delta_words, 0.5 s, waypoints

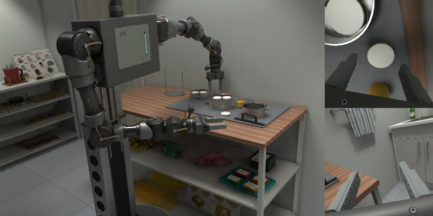R 224 506 1264, 100 0 2, 2 0 -100, 64. L 321 570 2045, 0 100 0, 94 0 35, 68. Base. Camera 1438, -2 32 95, 100 7 0

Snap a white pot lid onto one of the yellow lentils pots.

R right 0 tipaway 0 L right 6 down 46 near 1 cw 3 B500500500
